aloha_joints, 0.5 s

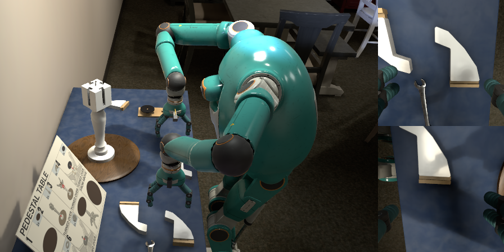R joints 88 42 -90 128 70 -78 99, 293 -59 131, 1 -1 -100, 99 15 1, 104, tips 0 -61 146, 12 59 147, -12 60 147. L joints 60 95 -77 138 -110 62 -119, 281 332 130, 1 0 -100, -100 5 -1, 104, tips 0 61 145, 12 -60 146, -12 -59 147. Torso joints 461. Base. Camera 254 1244 1059, -2 -83 -56, -100 -3 7
[1.050, 1.665, -1.338, 2.404, -1.924, 1.086, -2.084, 0.83, 0.000, 0.061, 0.145, 0.012, -0.060, 0.146, -0.012, -0.059, 0.147, 1.538, 0.730, -1.563, 2.232, 1.226, -1.365, 1.720, 0.82, 0.000, -0.061, 0.146, 0.012, 0.059, 0.147, -0.012, 0.060, 0.147, 0.461, 0.000, 0.000, 0.000]

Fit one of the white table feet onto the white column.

[1.050, 1.665, -1.338, 2.404, -1.924, 1.086, -2.084, 0.83, 0.000, 0.062, 0.145, 0.012, -0.060, 0.146, -0.012, -0.059, 0.147, 1.539, 0.727, -1.565, 2.233, 1.224, -1.368, 1.724, 0.83, 0.000, -0.061, 0.146, 0.012, 0.060, 0.147, -0.012, 0.060, 0.147, 0.460, -0.020, 0.017, 0.091]
